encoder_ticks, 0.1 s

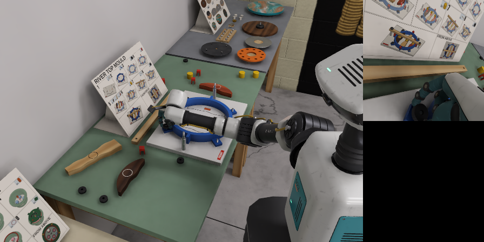R joints 18 48 71 16 -71 54, 442 -666 51, -1 0 -100, 43 -90 -1, 2, tips 0 35 124, 31 59 125, 6 45 69, -10 41 62, -22 40 56. Torso joints 371. Base. Camera 304 477 970, 5 -79 -61, -100 -6 -1
2257,2595,2854,2230,1240,2666,2,0,35,124,31,59,125,6,45,69,-10,41,62,-22,40,56,371,0,0,2048

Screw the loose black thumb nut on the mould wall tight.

2257,2595,2855,2230,1240,2666,0,11,42,123,25,50,122,6,45,68,-10,41,61,-21,40,56,371,0,0,2048
